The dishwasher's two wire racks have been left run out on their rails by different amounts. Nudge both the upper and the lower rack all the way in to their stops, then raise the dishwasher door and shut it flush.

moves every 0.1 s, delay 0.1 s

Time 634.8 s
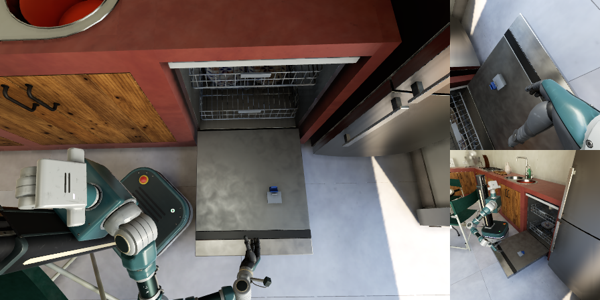C573 R522789226495521598549586485096t515488623i521606624m504606625r487607622l472604602e430742171

R503509447501507506500
R503515450501506505500
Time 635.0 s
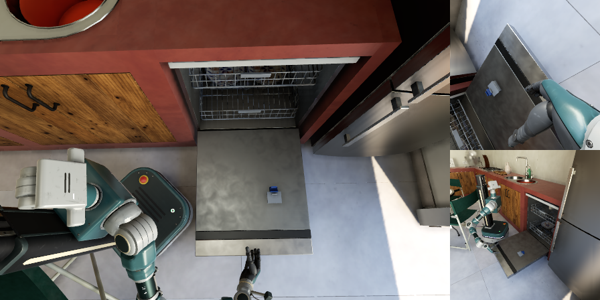C573 R523790215500520598544588483096t515488623i521606624m504606625r487607622l472604602e429740170

R503526458501506505500
R503535469501506505500
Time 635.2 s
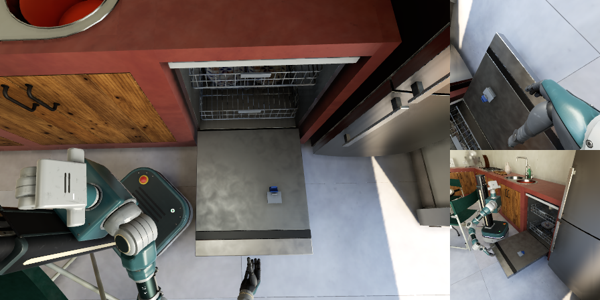C573 R523794204503519598540590482096t515488623i521606624m504606625r487607622l472604602e430740170

R502543482500505505500
R502547493500505505500
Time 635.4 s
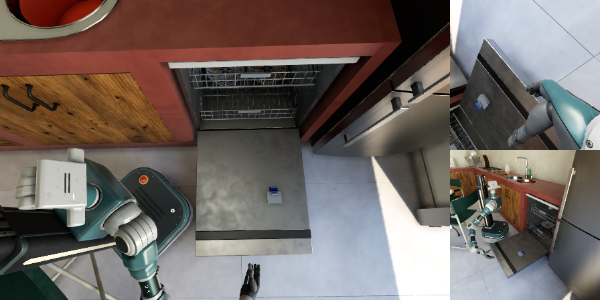C573 R524802198507518598536591481096t515488623i521606624m504606625r487607622l472604602e433743172

R502548501500505504500
R501548505500505504500
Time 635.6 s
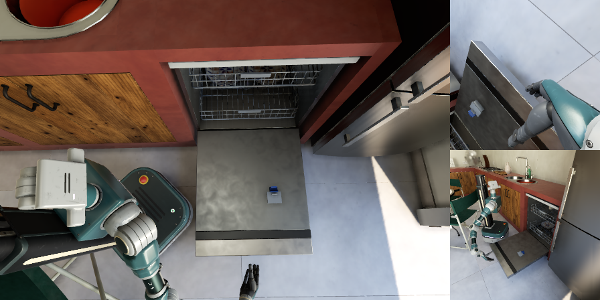C573 R525812197510517598532593480096t515488623i521606624m504606625r487607622l472604602e437746176

R501548507
R501544510499502502500
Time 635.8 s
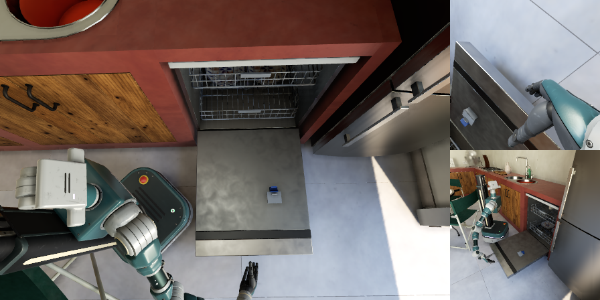C573 R525823198512517598529593480096t515488623i521606624m504606625r487607622l472604602e441751180

R500533516
R499522522499501501500
